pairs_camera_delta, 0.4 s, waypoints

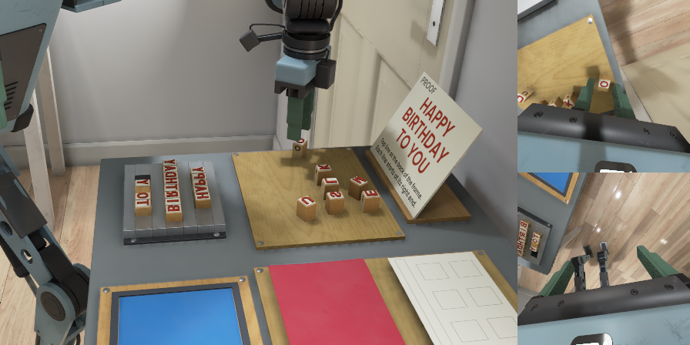R -311 -36 632, -3 86 50, -59 39 -71, 110. L 63 -71 1000, -4 86 51, 41 -45 79, 32. Base. Camera 493, 4 -86 -51

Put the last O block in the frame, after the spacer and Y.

R: position x=+0 y=+0 z=+0 | L: position x=-2 y=+22 z=+15 rotation rx=-0.1 ry=+0.0 rz=+0.2 | base forward=+0 left=+0 turn_left=+0.0
